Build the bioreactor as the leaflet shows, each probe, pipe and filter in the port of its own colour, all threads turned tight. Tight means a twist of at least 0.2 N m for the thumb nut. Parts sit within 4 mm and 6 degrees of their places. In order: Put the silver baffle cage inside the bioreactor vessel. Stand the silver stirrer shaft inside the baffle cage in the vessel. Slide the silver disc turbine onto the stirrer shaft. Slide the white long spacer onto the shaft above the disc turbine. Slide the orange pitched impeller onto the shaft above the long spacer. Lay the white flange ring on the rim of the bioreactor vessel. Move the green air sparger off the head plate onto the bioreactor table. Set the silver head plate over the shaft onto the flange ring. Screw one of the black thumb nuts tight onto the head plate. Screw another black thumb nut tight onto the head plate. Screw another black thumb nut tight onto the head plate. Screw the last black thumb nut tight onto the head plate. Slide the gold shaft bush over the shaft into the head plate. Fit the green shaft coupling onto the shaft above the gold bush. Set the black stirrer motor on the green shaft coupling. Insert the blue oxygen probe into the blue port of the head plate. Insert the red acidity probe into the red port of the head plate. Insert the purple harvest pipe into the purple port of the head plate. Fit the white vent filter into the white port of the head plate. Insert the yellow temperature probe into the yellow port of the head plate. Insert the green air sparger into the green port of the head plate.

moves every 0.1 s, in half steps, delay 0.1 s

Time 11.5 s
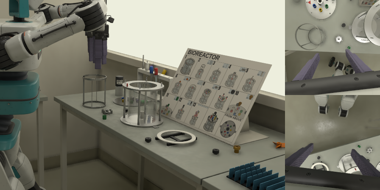C514 R455576672500600500482500598128e458521597 L446589763504600506576501435088e374534785

L484540573506428499500
L482538572508428499500
L482538571510430499500
L483538569508432499500e491530505
L485534561506440499500
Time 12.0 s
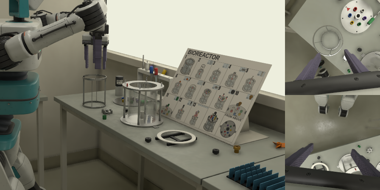C514 R455576672500600500482500598128e458521597 L441600783499599514600501498080e368542787

L487528549506452499500
L493514527504472500500
hold
hold
hold
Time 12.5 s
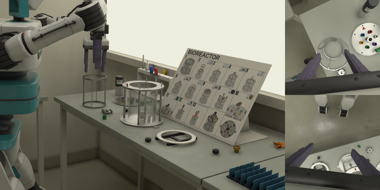C514 R455576672500600500482500598128e458521597 L438606793494599516594501535080e368545787

L500514500
L502530498
L500538498
L500536500502500498500
L500534500
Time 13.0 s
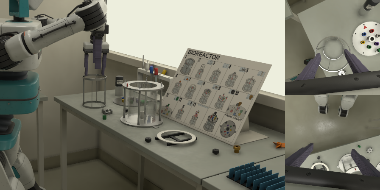C514 R455576672500600500482500598128e458521597 L438611793494599516594501534080e368546787

L500530500
L500518500
L500506500
hold
hold
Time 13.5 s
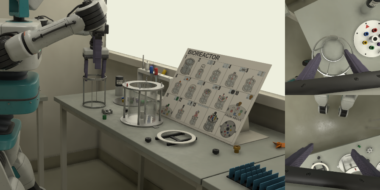C514 R455576672500600500482500598128e458521597 L438617793494598517594500534080e367548788

L500500500500500500540
L500500500500500500540
L500500500500500500540
L500500500500500500540
L500500500500500500538
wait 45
L500488500
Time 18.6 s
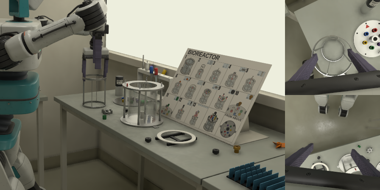C514 R455576672500600500482500598128e458521597 L438617793494598517594500534102e367548788

L500466500
L511444493500508500500
L528426483500522500500
L543418470500534500500
L552416463500542500500
